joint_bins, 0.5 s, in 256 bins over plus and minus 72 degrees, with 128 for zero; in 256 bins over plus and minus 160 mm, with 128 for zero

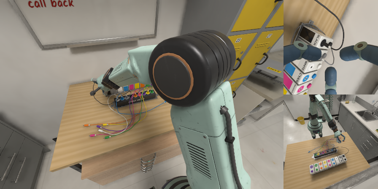R joints -22 20 101 56 -1 -42, 629 256 221, 73 31 -61, 65 -3 76, 29, tips 0 -23 133, 20 11 133, -19 11 133. Torso joints 291. Base. Camera 49 184 647, 68 -23 -70, -32 -95 0

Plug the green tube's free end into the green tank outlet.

128 125 132 105 134 132 52 128 128 128 128 128 128 128 128 128 128 128 128 128
